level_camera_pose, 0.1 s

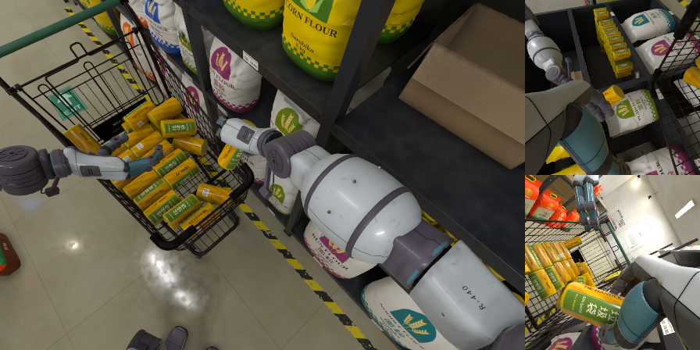R -52 633 434, -3 85 52, -87 -28 41, 51, tips 22 22 153, 29 94 155, 5 94 155. L -324 627 404, 37 39 84, -91 -2 41, 90, tips 22 -3 153, 30 -113 155, 5 -114 154. Base. Camera 1675, 1 89 46, 100 -2 0
R487658359497585552413472541051t500500500i500500500m500500500 L419657351537539584409498541090t500500500i500500500m500500500 B500500500

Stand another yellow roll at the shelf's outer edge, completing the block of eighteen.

R490659356502585552415474545036t500523495i500488498m500491498 L417658353536539584409498540090
